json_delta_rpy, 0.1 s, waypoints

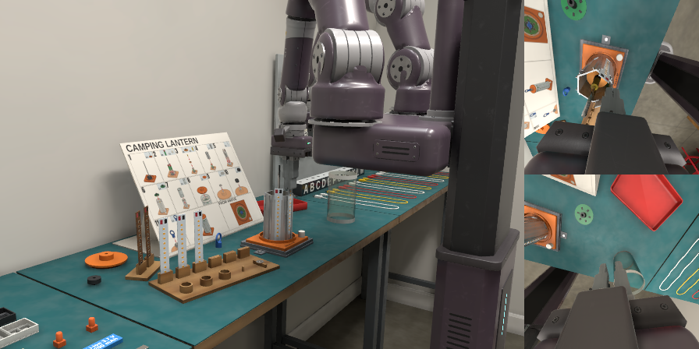R 389 -297 217, -1 1 -100, 50 -87 -1, 14. L 311 -46 168, 0 0 -100, -100 -2 0, 0. Base. Camera -304 978 407, 56 -81 -18, -82 -57 2

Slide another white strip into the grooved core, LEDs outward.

{"right": {"position": {"x": -0.3, "y": 0.6, "z": 0.3}, "rotation": {"roll": -0.8, "pitch": -0.2, "yaw": -0.5}}, "left": {"position": {"x": 0.2, "y": -0.3, "z": -12.1}, "rotation": {"roll": -0.1, "pitch": -0.5, "yaw": -0.8}}, "base": {"forward": 0.1, "left": 0.1, "turn_left": 0.0}}
